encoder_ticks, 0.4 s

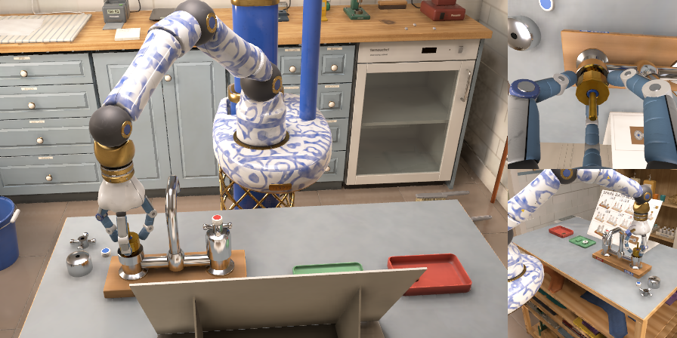R joints 39 44 11 72 -8 64 -91, 541 -305 949, 1 0 -100, 45 89 1, 44, tips 0 -30 146, 26 15 146, -26 15 146. Torso joints 531. Base. Camera 1412 -102 1616, -86 5 -51, 6 100 -1
2489,2552,2169,2866,1960,2773,1010,44,0,-30,146,26,15,146,-26,15,146,531,0,0,2048

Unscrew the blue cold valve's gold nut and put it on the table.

2431,2550,2072,2862,2033,2774,1409,40,0,-28,146,23,13,146,-23,14,146,531,0,0,2048
